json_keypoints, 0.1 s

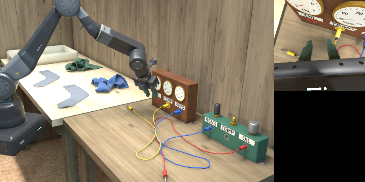R 636 321 958, 19 46 -87, 93 -37 0, 34. Base. Camera 923 -1043 1474, -24 91 -34, 97 26 0
{"arm": {"points": [613.4, 265.4, 1062.2, 610.8, 331.0, 958.2, 661.1, 311.1, 958.5]}, "base": [0.0, 0.0, 0.000]}

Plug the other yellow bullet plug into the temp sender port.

{"arm": {"points": [593.4, 266.5, 1062.6, 579.6, 330.5, 958.5, 632.5, 318.7, 958.3]}, "base": [0.0, 0.1, 0.000]}
